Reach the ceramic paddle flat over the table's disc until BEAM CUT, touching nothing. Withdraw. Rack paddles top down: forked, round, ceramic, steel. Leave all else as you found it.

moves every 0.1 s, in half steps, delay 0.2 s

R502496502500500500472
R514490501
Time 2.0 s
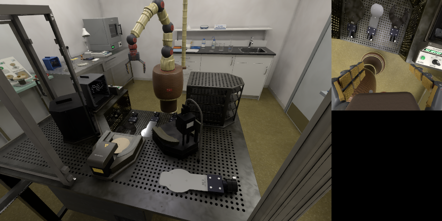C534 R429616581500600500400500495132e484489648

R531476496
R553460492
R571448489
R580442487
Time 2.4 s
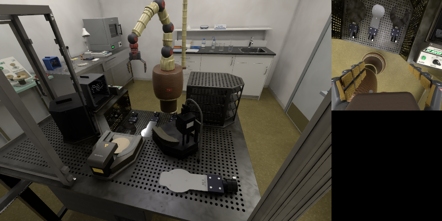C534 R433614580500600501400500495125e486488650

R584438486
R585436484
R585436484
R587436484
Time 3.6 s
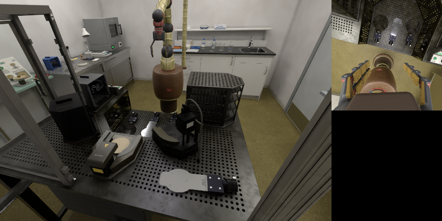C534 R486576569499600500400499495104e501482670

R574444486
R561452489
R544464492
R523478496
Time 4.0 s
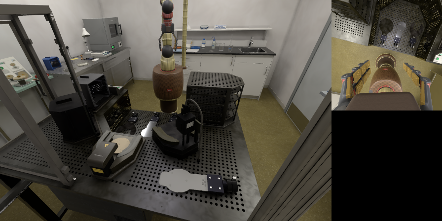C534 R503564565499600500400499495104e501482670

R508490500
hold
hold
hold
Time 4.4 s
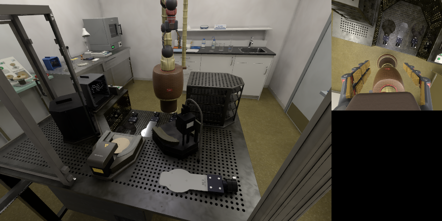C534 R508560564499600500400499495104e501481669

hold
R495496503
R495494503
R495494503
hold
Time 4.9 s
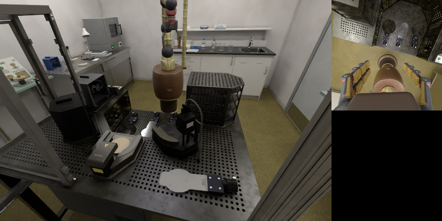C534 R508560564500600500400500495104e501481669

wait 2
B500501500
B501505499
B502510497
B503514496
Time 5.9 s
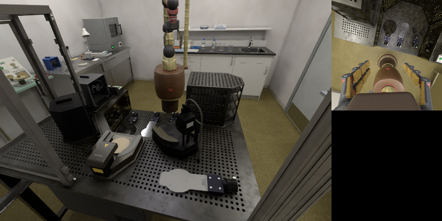C534 R512560563500600500400500496104e507481668

B508538489
B509542488
B510546487
B511550486
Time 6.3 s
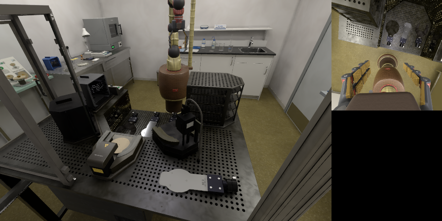C534 R523560561500600500400500499104e521481666

B511553485
B512556484
B513559483
B514563483
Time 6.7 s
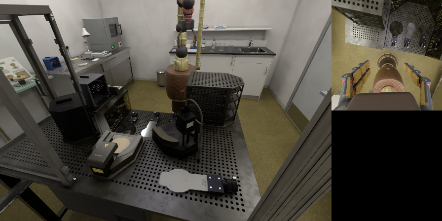C534 R540560557500600500400500503104e542481661

B514565482
B514567481
B515569480
B516571480
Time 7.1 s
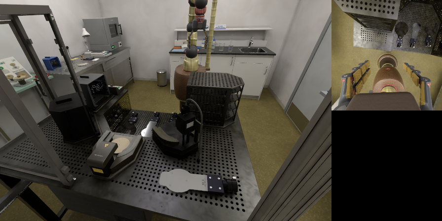C534 R560560550500600500400500508104e568481655

B516572480
B516573480
B516574479
B516575479
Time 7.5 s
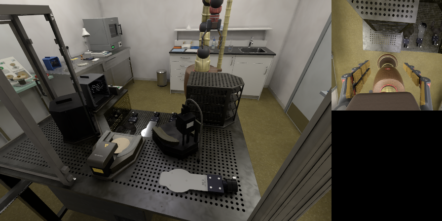C534 R583560542500600500401500514104e597481646

B517574479
B517574479
B516574479
B516573479
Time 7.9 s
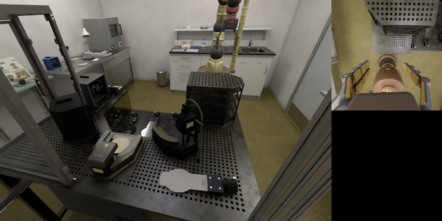C534 R607560532500600500402500520104e627481634

B516571480
B515569481
B515568481
B514566481
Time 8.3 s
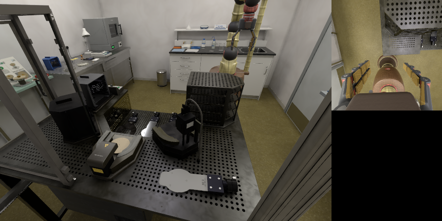C534 R629560520500600500403500526104e656481621

B514563482
B513560483
B512558484
B512555485
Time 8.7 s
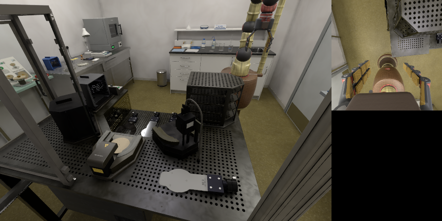C534 R649560508500600500405500531104e681481608

B511551486
B510547487
B509543487
B509539489
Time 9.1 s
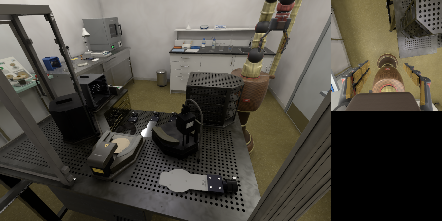C534 R665560497500600500407500536104e702481595

B508535490
B506530491
B505525493
B504521494
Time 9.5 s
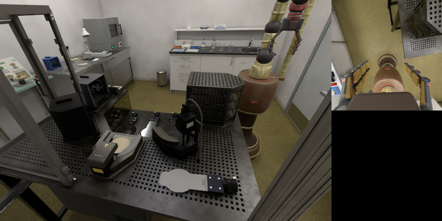C534 R676560489500600500408500539104e716481586

B503517495
B503512497
B502506498
B501502499
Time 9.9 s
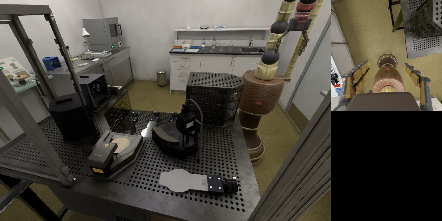C534 R682560485500600500409500541104e724481581

B504503497
B509506493
B515509489
B521513485
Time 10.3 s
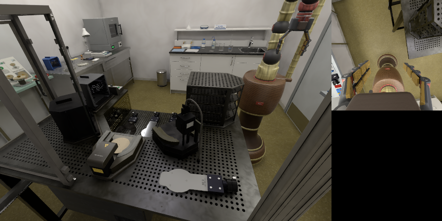C534 R682560484500600500409500541104e725481579

B526516481
B531519477
B535521474
B538524471
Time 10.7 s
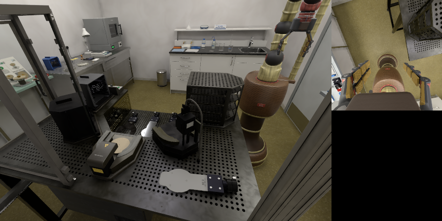C534 R680560475500600500411500545104e726481569

B542526469
B545527467
B546527466
B547528465
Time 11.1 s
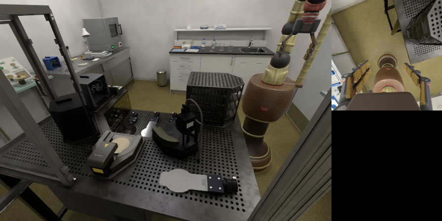C534 R673560461500600500415500552104e727481550

B547529465
B547529466
B546527467
B544526468
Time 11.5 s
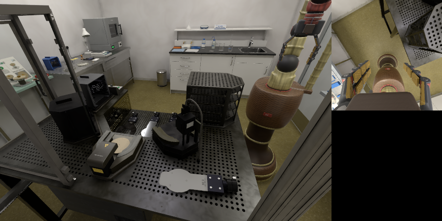C534 R663560444500600500421500561104e726481527

B541525470
B537523472
B533521475
B529518478
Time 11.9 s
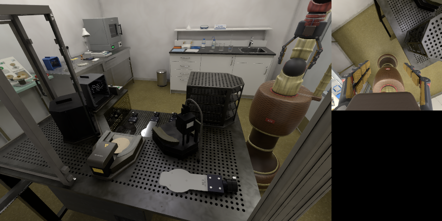C534 R653560430500600500426500568104e723481506

B525515482
B519512486
B513508490
B508505494
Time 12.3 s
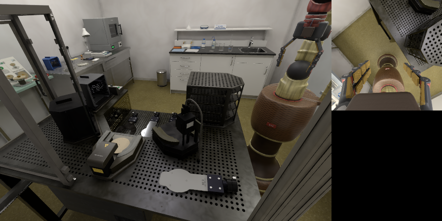C534 R643560420500600500432500573104e719481492

hold
hold
hold
hold
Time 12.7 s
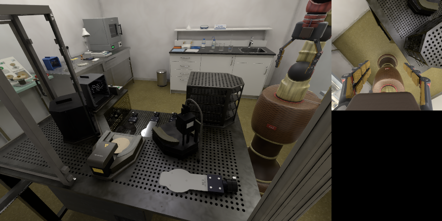C534 R641560417500600500433500574104e718481488

hold
R500498502
hold
hold
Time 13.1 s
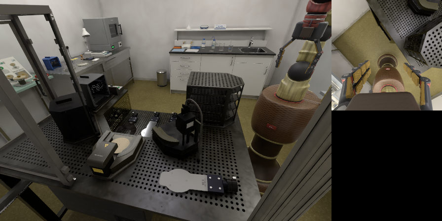C534 R641560417500600500433500574104e718481487

hold
R486508489497506504500
R467522471493514507500
R450536454492522511500
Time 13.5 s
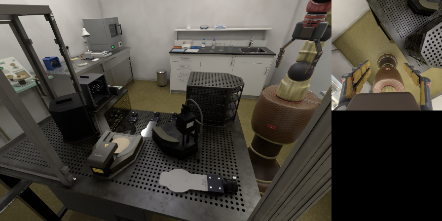C534 R641560417500600500433500574104e718481488

R440544441489528514500
R435548434489530516500
R433548434488532518500
R434544432490532518500
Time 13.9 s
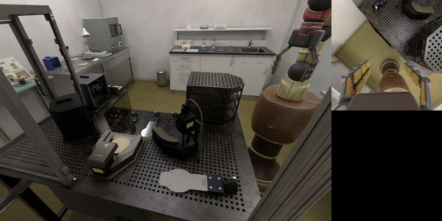C534 R631567407492600496445499584104e712482482

R434544432491532517500
R432544430493532517500
R430544429493534517500
R432544430495532515500
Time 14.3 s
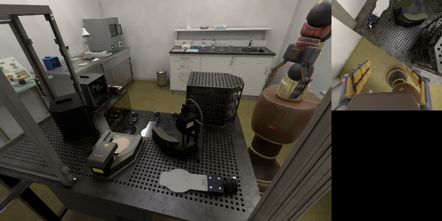C534 R617578392480598494467499594104e702485470

R434546432495528513500
R431550434497524516500
R431552438497520516500
R432554440497516514500
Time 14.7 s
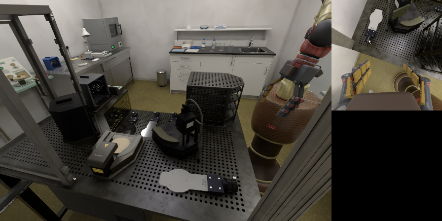C534 R602588377469595498490499599104e690492455

R432556442497514514500
R432558442497514514500
R432558442499512514500
R433558444499510514500
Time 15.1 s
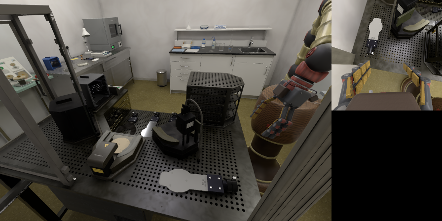C534 R587601363461592503504499600104e678503439

R433560444499510514500
R433560444499510514500
R433560446499508514500
R436558451499506514500
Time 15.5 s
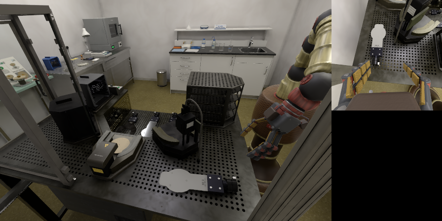C534 R572614351454588507513499599104e667519424

R445558459500506512500
R459562470500504510500
R473568481498502508500
R487560491
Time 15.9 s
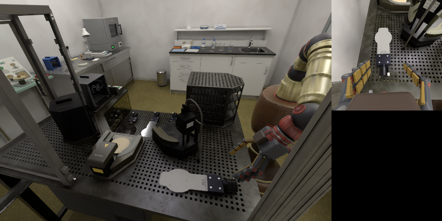C534 R559628339448584511520499598104e658539412

R496544501
R499520504
hold
hold
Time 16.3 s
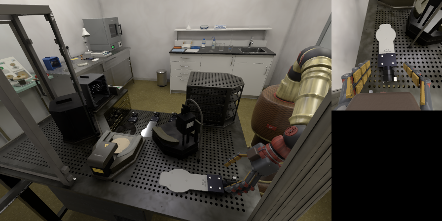C534 R555641336445583512521500598104e655550407

hold
hold
hold
hold
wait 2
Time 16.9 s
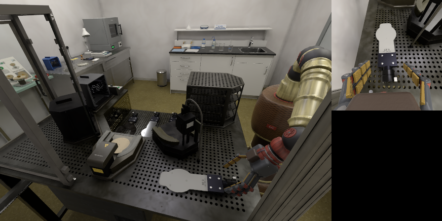C534 R555642336445583512520500598104e655550407

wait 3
R491508506
R480522508
R473534511500498500500
R475536511
R478532510
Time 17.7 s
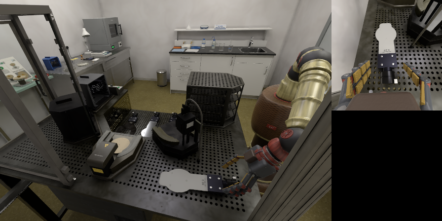C534 R553645337445583512521500598104e654553407

R482530511
R482526509
R486522508
R493510505
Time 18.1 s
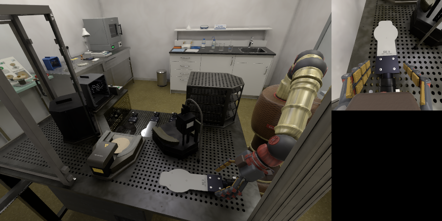C534 R548653338445583511520500598104e650559407

R499500504
hold
hold
R501496504500500500460
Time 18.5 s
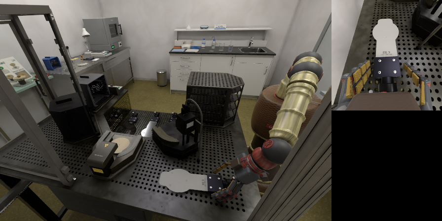C534 R545656339445583511520500598104e649562407

R501496504500500500460
R501496504500500500460
hold
hold
R502496502500500502460
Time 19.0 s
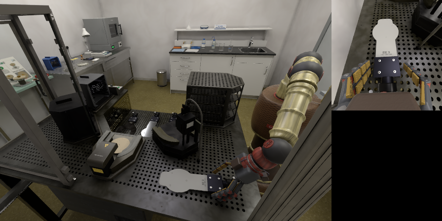C534 R546656339445583511520500598104e649562407

R502496502500500502460
R501496504500500500467
hold
hold
